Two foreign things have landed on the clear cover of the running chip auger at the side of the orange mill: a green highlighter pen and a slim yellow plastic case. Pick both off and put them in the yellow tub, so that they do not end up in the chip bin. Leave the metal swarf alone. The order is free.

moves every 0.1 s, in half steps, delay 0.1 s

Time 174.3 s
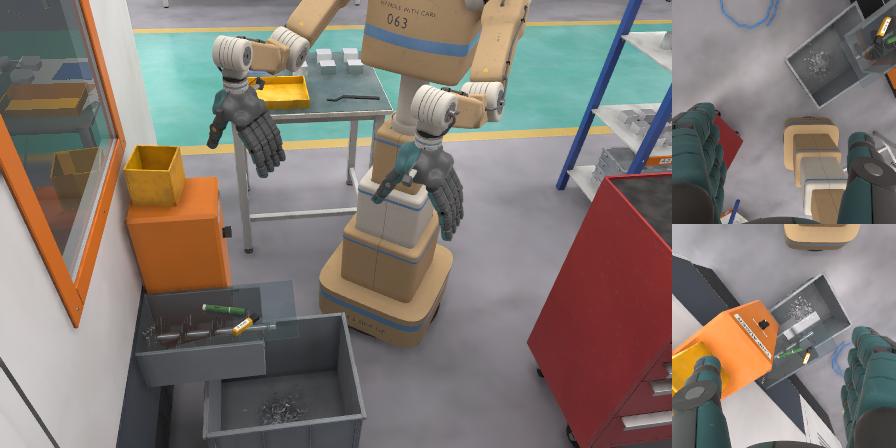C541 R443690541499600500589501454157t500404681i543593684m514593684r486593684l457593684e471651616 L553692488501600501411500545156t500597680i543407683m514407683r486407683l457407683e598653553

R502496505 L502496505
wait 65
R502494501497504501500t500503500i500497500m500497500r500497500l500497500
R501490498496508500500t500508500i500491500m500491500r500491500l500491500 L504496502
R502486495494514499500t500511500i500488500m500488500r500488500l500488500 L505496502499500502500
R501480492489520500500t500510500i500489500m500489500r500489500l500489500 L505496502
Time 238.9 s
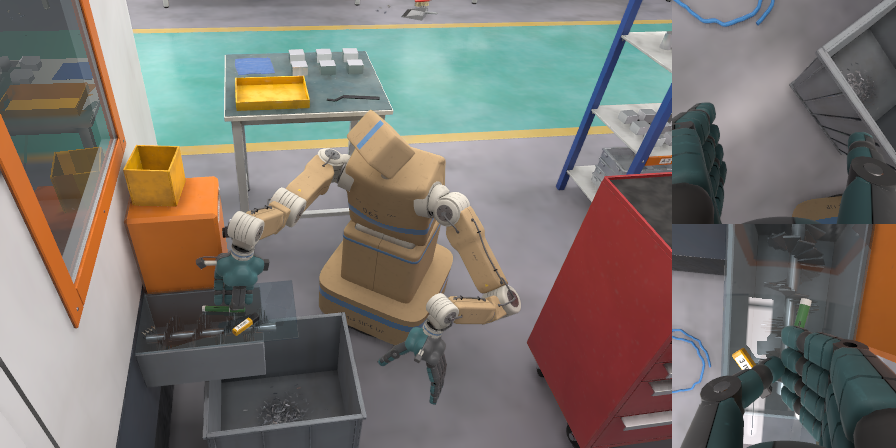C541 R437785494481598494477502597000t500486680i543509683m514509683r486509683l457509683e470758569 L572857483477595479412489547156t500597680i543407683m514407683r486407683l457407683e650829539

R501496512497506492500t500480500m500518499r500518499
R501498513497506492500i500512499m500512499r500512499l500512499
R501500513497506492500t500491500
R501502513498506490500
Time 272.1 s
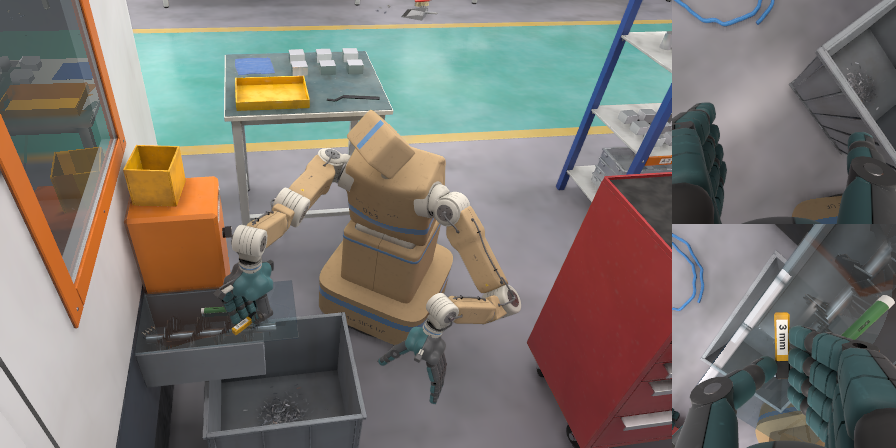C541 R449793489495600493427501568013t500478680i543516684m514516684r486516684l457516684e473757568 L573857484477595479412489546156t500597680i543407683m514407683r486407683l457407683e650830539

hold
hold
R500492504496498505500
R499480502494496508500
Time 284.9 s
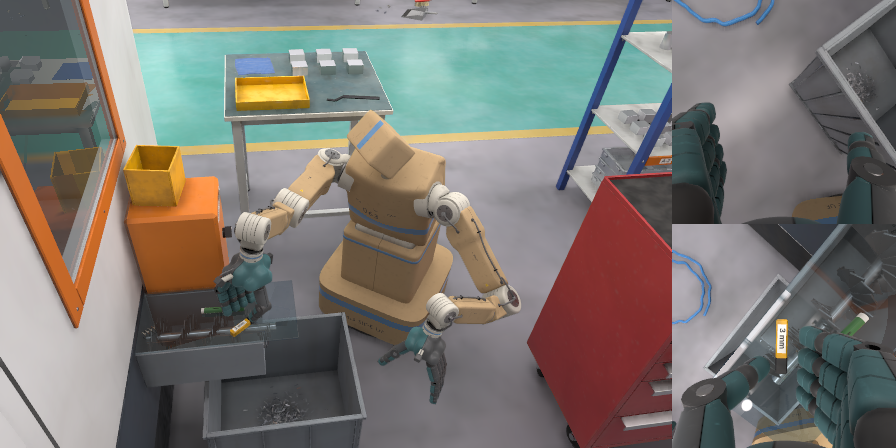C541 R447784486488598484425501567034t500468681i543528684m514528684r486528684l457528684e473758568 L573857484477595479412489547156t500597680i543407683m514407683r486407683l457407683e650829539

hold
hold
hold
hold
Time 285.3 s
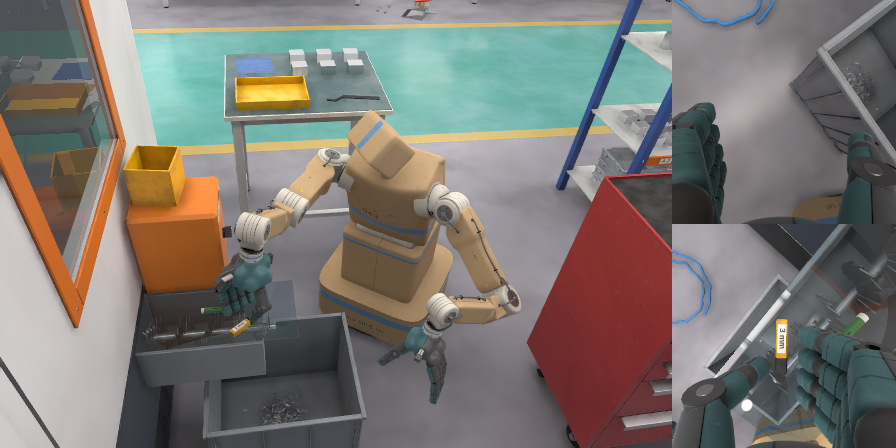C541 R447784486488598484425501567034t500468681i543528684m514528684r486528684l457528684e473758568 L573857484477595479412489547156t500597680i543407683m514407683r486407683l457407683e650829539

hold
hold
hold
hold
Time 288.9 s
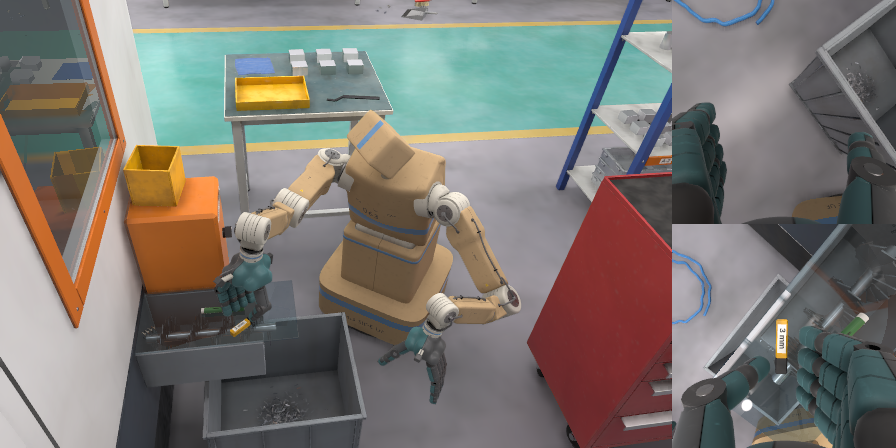C541 R447784486488598484425501567034t500468681i543528684m514528684r486528684l457528684e473758568 L573857484477595479412489547156t500597680i543407683m514407683r486407683l457407683e650829539

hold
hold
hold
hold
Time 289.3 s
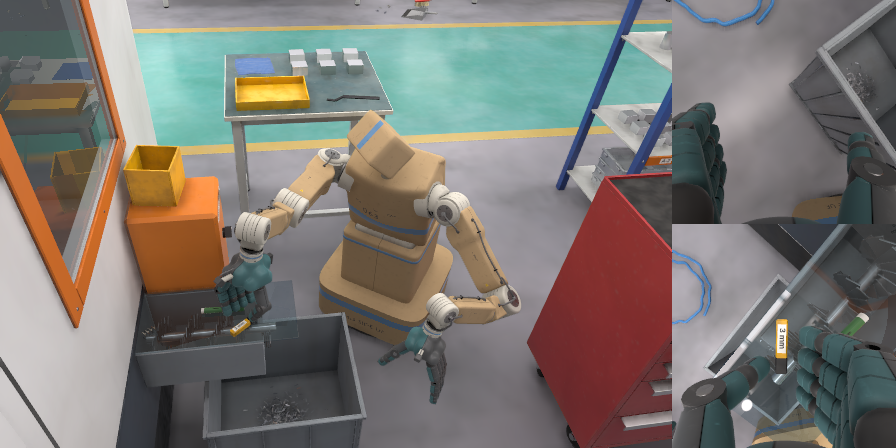C541 R447784486488598484425501567034t500468681i543528684m514528684r486528684l457528684e473758568 L573857484477595479412489547156t500597680i543407683m514407683r486407683l457407683e650829539

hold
R500500509t500504500i500496500m500496500r500496500l500496500
R500504509501500498500t500503499i500499500m500499500r500499500l500499500
R502508510502500496500t500501500
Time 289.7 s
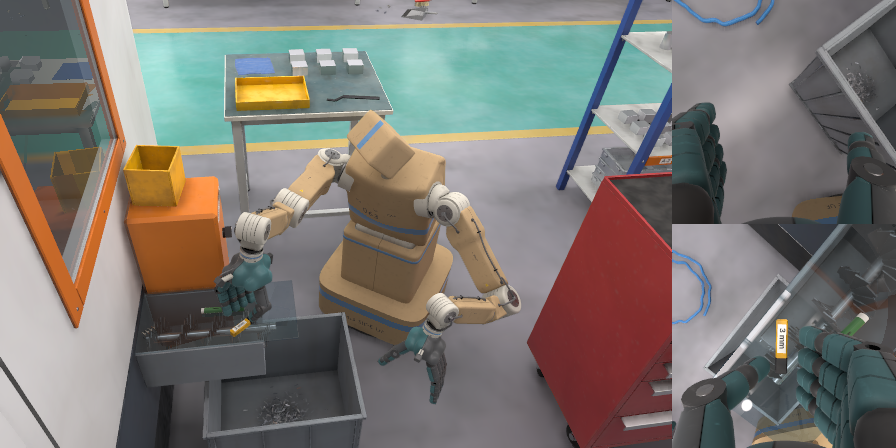C541 R447784487488598484425501566034t500469681i543528683m514528683r486528683l457528683e473758568 L573857484477595479412489547156t500597680i543407683m514407683r486407683l457407683e650829539

R504508511502500496500t500501500i500499500m500499500r500499500l500499500
R502510510t500503500
R503508508503502499500t500502500i500498500m500498500r500498500l500498500
R503508508503502497500t500503500
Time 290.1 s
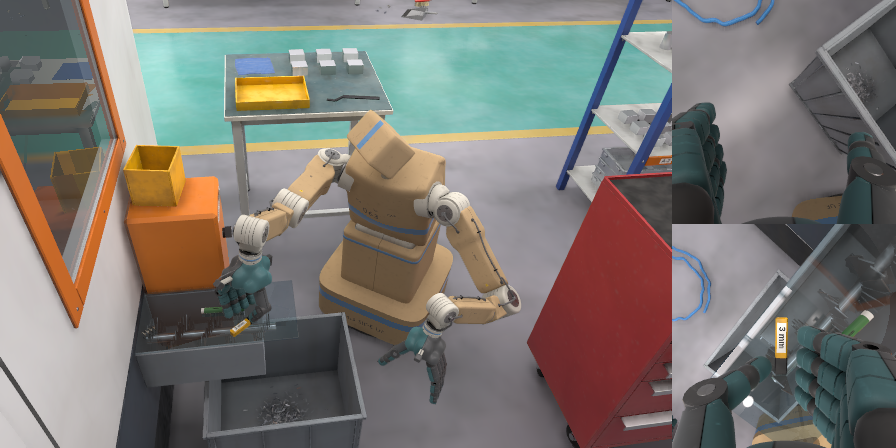C541 R447787487490598486426502567029t500471680i543526683m514526683r486526683l457526683e473757568 L573857484477595479412489547156t500597680i543407683m514407683r486407683l457407683e650830539

R504506511503500497500t500501500
R502510514
R505510513501500498500i500499500m500499500r500499500l500499500
R503514512502500496500
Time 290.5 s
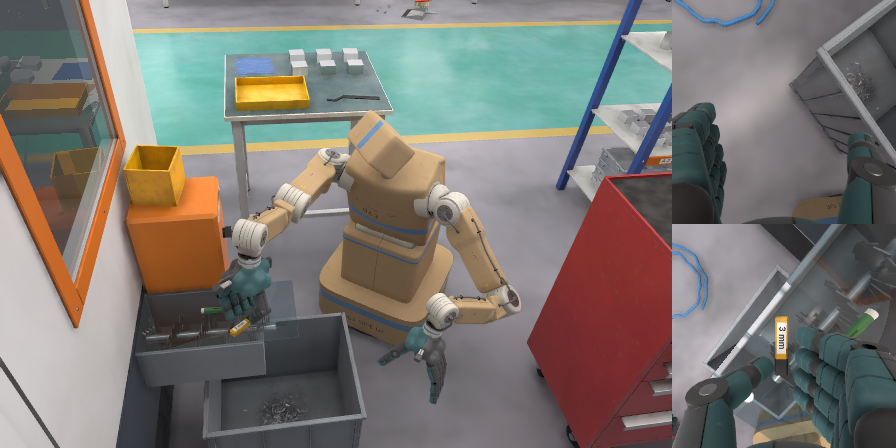C541 R447788487491599488426501567027t500473680i543525683m514525683r486525683l457525683e474755569 L573857484477595479412489547156t500597680i543407683m514407683r486407683l457407683e650829539

R505508513503500497500
R504508515
R504506515501500498500
R500510511
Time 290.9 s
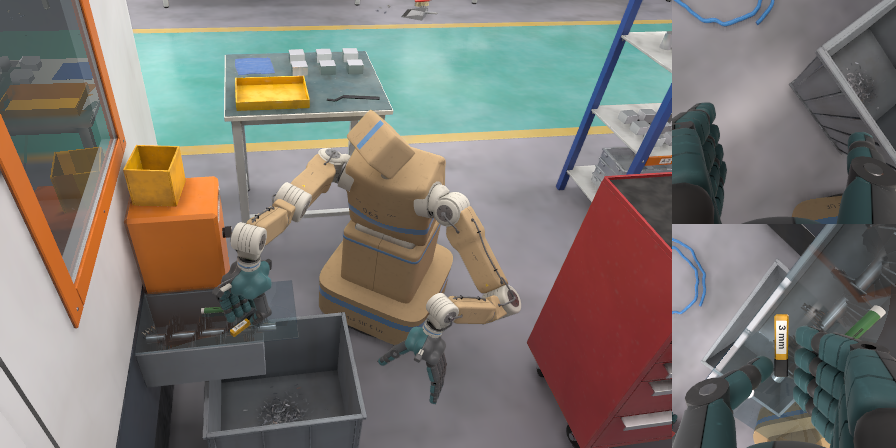C541 R448791487493599491426501567026t500473680i543524683m514524683r486524683l457524683e474754569 L573857484477595479412489547156t500597680i543407683m514407683r486407683l457407683e650829539

R502504510
R504504511
R504506511
R503506512
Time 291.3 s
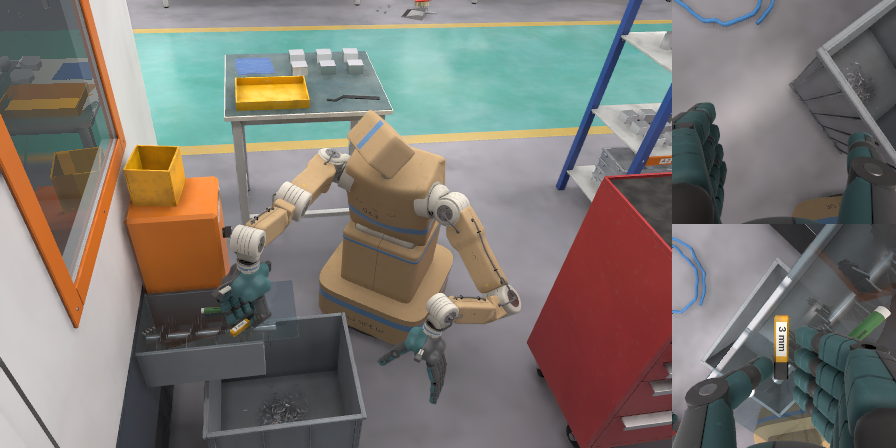C541 R447792487494599491426502567026t500473680i543524683m514524683r486524683l457524683e475752569 L573857484477595479412489547156t500597680i543407683m514407683r486407683l457407683e650829539

R503500512497500501500
hold
R501502512500500500500
hold
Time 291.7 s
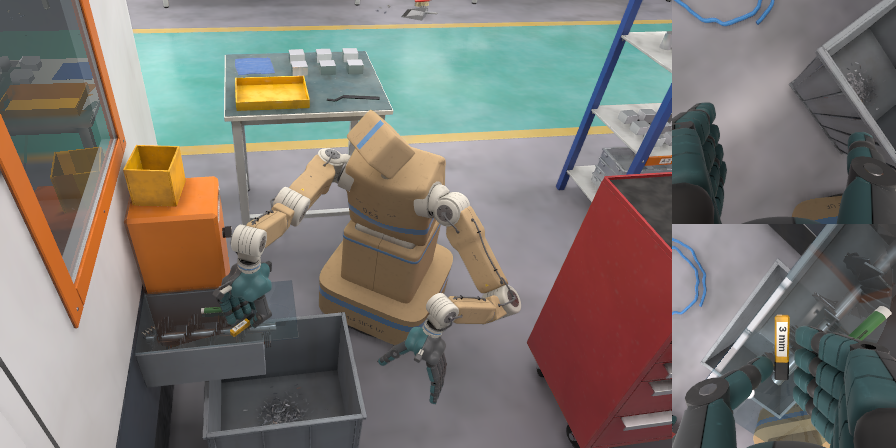C541 R448792487493599490426502567026t500473680i543524683m514524683r486524683l457524683e473757568 L573857484477595479412489547156t500597680i543407683m514407683r486407683l457407683e650830539

hold
Rl500501500
Rl500500501
Rt500505500i500495500m500495500r500495500l500496500
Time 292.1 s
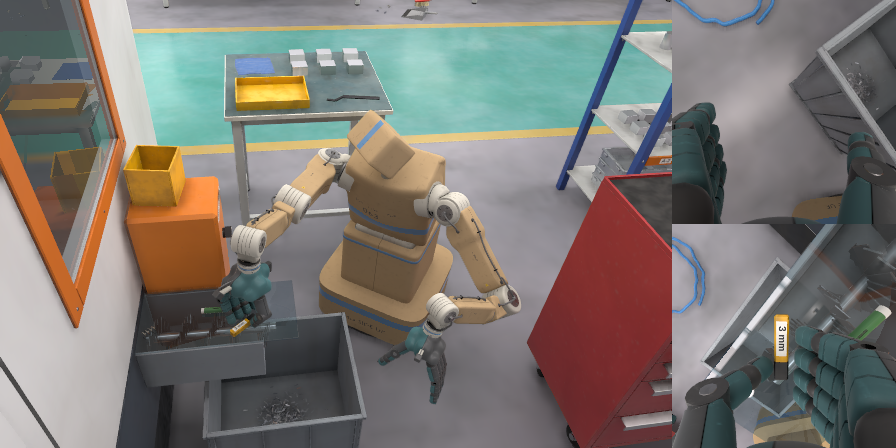C541 R448792487494599491426501567026t500473680i543524683m514524683r486524683l457524683e474754569 L573857484477595479412489546156t500597680i543407683m514407683r486407683l457407683e650830539

hold
Ri500495500m500495500r500495500l500495500
Rt500505500i500495500m500495500r500495500l500495500
Rt500505500i500495500m500495500r500495500l500495500
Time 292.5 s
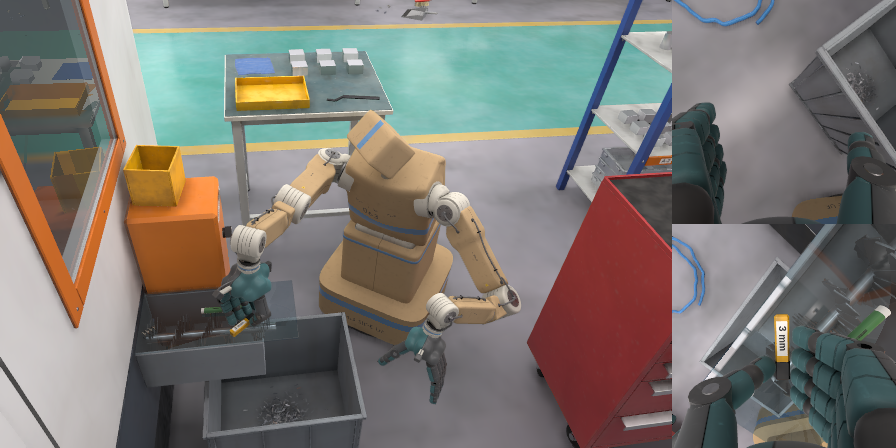C541 R447792487494599491426501567018t500476680i543520683m514520683r486520683l457520683e474754569 L573857484477595479412489547156t500597680i543407683m514407683r486407683l457407683e650830539

Rt500499500i500495500m500495500r500501500l500495500
Rt500499500i500495500m500501500r500501500l500495500
Ri500494500m500501500l500494500
hold
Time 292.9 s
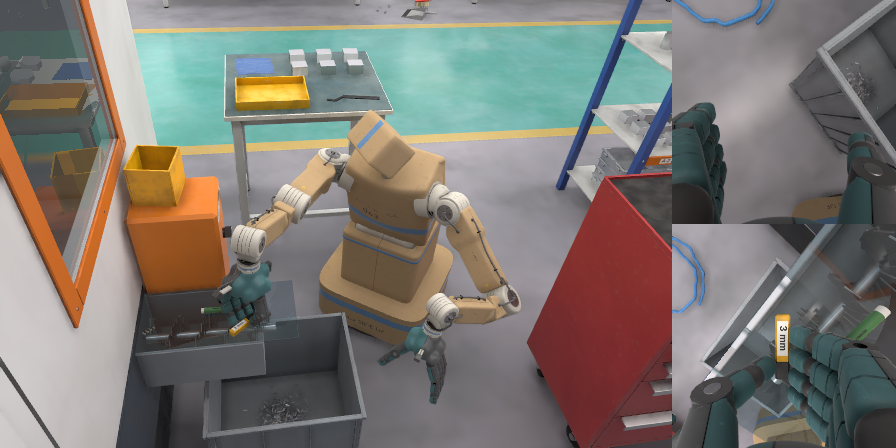C541 R447792487494599491426501567015t500476681i543517684m514517684r486517684l457517684e474754569 L573857484477595479412489547156t500597680i543407683m514407683r486407683l457407683e650830539

hold
Ri500494500l500494500
hold
hold
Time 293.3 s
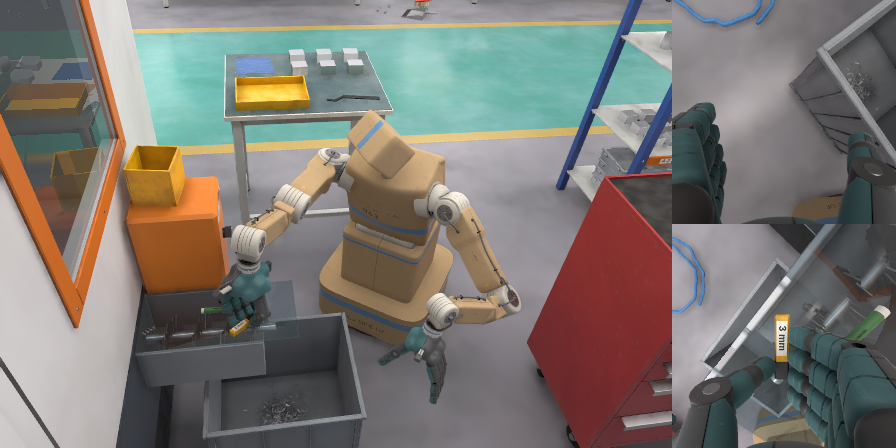C541 R447792487494599491426501567015t500475681i543516684m514516684r486516684l457516684e474754569 L573857484477595479412489547156t500597680i543407683m514407683r486407683l457407683e650830539

Ri500494499l500494499
hold
hold
Rt500502499i500498499m500498499r500498499l500498499
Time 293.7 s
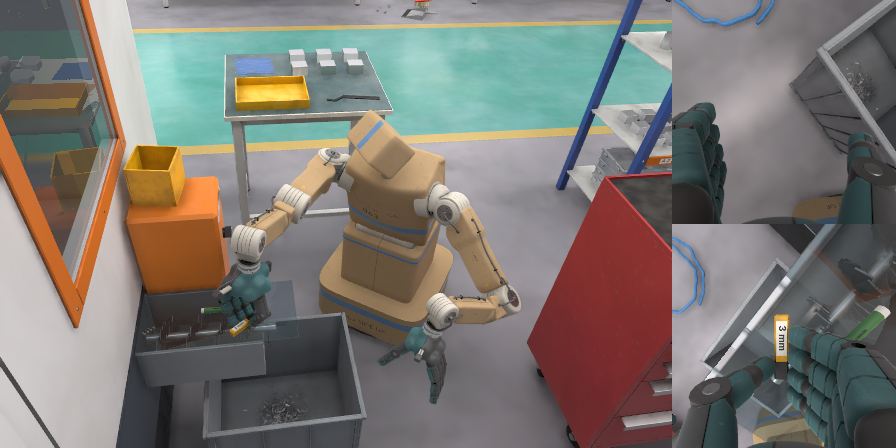C541 R447792487494599491426501567015t500475681i543516684m514516684r486516684l457516684e474754569 L573857484477595479412489546156t500597680i543407683m514407683r486407683l457407683e650830539

Rt500505498i500497499m500497499r500497499l500497499
Rt500506498
hold
hold
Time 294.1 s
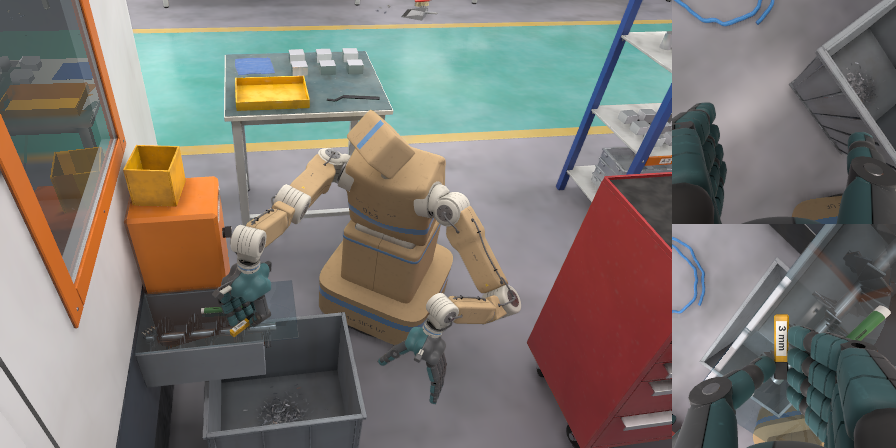C541 R447792487494599491426501567014t500476680i543515684m514515684r486515684l457515684e474754569 L573857484477595479412489546156t500597680i543407683m514407683r486407683l457407683e650830539

hold
hold
hold
hold
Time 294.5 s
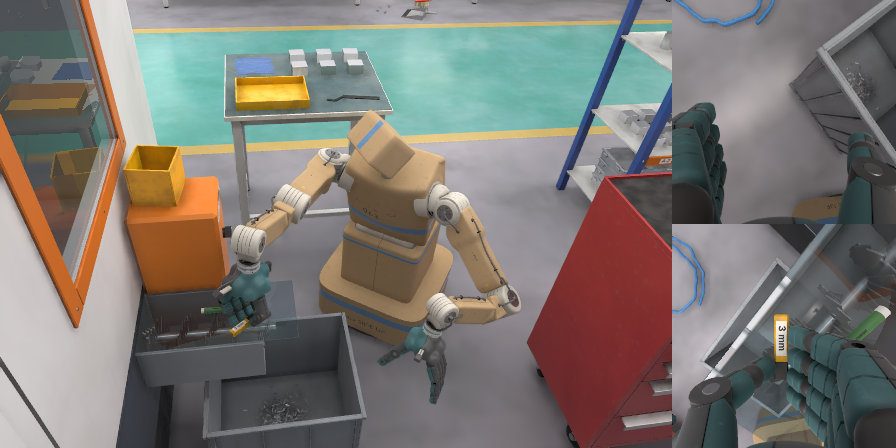C541 R447792487494599491426501567014t500476680i543515684m514515684r486515684l457515684e474754569 L573857484477595479412489547156t500597680i543407683m514407683r486407683l457407683e650830539

hold
hold
hold
hold
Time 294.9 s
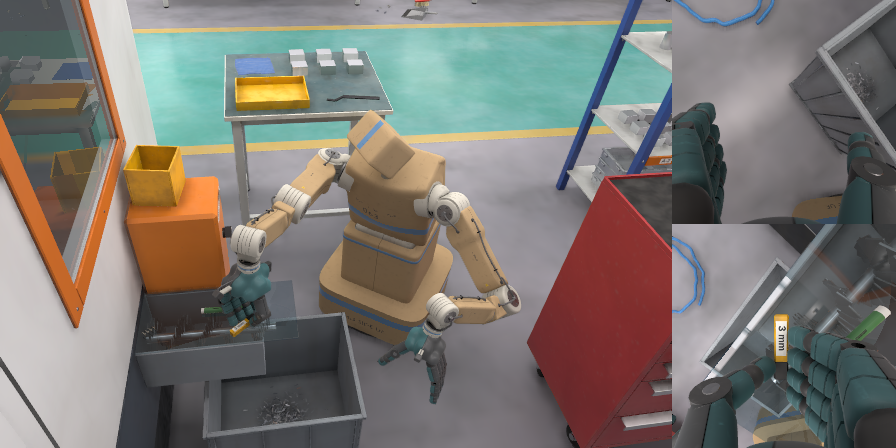C541 R447792487494599491426501567014t500476680i543515684m514515684r486515684l457515684e474754569 L573857484477595479412489547156t500597680i543407683m514407683r486407683l457407683e650829539

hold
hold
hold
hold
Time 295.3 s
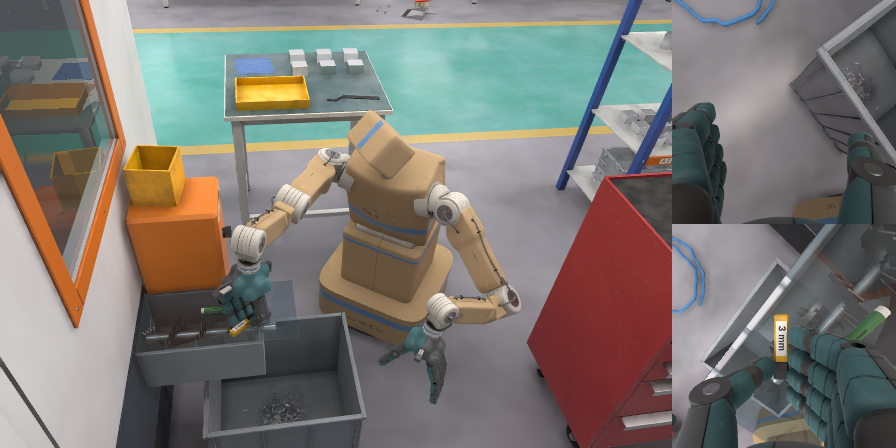C541 R447792487494599491426501567014t500476680i543515684m514515684r486515684l457515684e474754569 L573857484477595479412489547156t500597680i543407683m514407683r486407683l457407683e650829539

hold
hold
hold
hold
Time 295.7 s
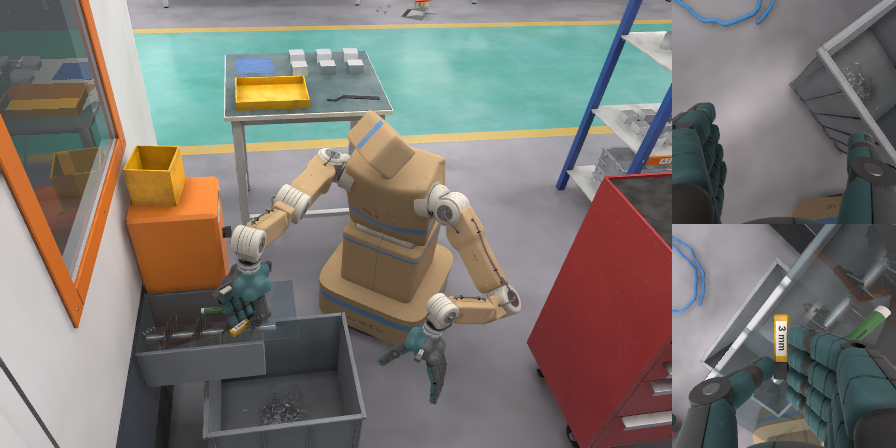C541 R447792487494599491426501567014t500476680i543515684m514515684r486515684l457515684e474754569 L573857484477595479412489546156t500597680i543407683m514407683r486407683l457407683e650829539

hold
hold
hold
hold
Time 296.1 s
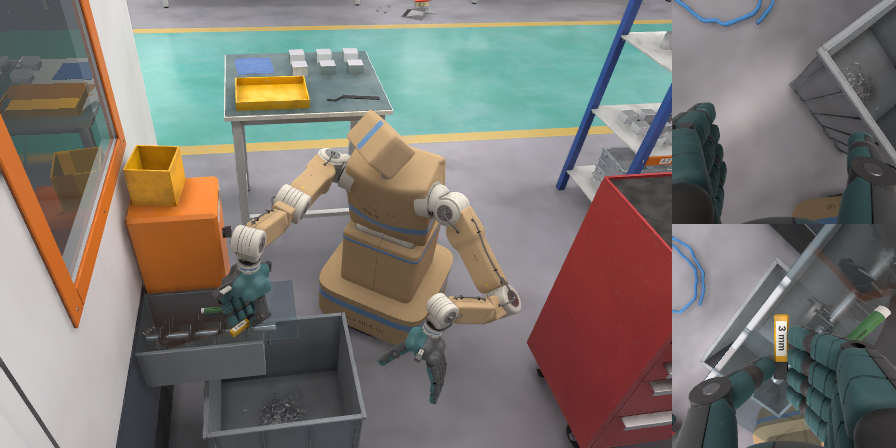C541 R447792487494599491426501567014t500476680i543515684m514515684r486515684l457515684e474754569 L573857484477595479412489547156t500597680i543407683m514407683r486407683l457407683e650829539

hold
R506500511
R510498511499500497500
R511500514502500496500
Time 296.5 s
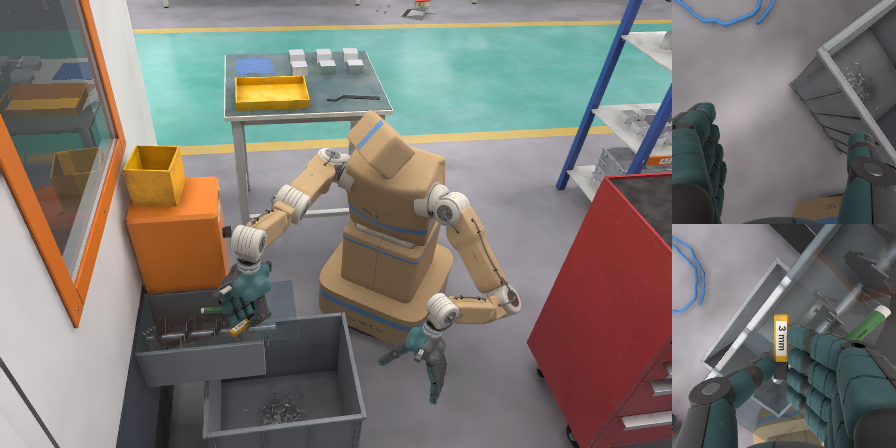C541 R448792487494599491426501567014t500476680i543515684m514515684r486515684l457515684e474755569 L573857484477595479412489546156t500597680i543407683m514407683r486407683l457407683e650829539

R514500517502500496500
R517500521502500496500
R519504521503500497500
R522502520504500495500
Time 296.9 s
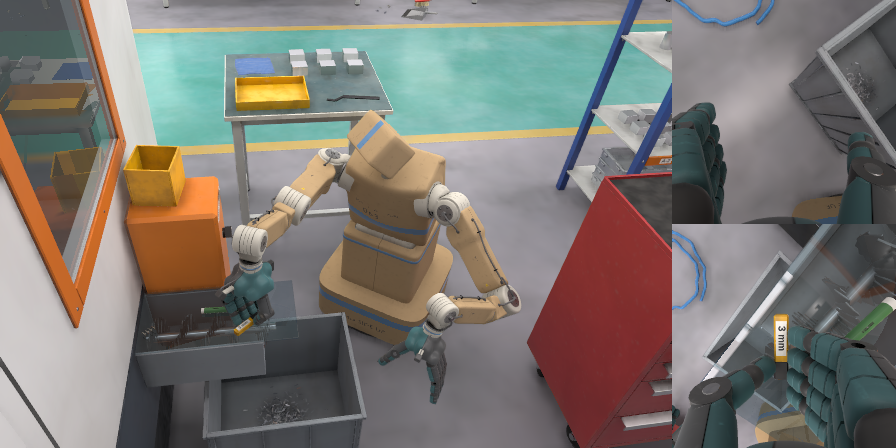C541 R450792488496600492426502567014t500476680i543515684m514515684r486515684l457515684e474757568 L573857484477595479412489547156t500597680i543407683m514407683r486407683l457407683e650829539

R522504520504500495500
R518504519504500495500
R516504518507500494500
R514504517
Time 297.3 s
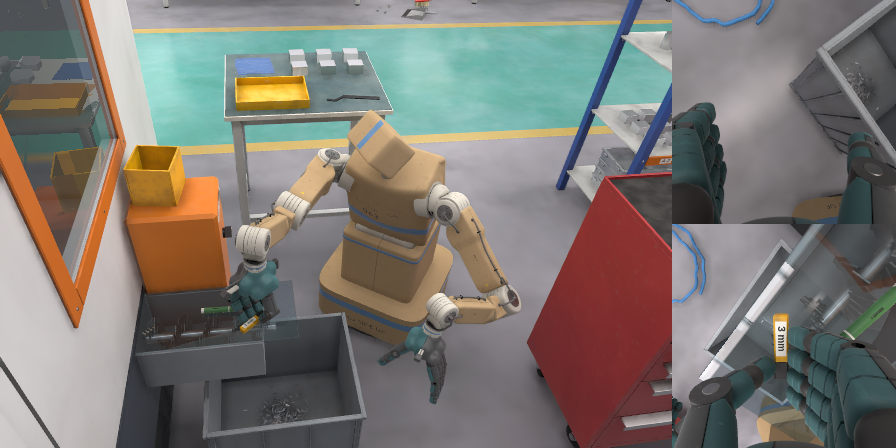C541 R454793491499600496426502567013t500476680i543515684m514515684r486515684l457515684e474757568 L573857484477595479412489547156t500597680i543407683m514407683r486407683l457407683e650829539

R511504516503500497500
hold
hold
R503502512
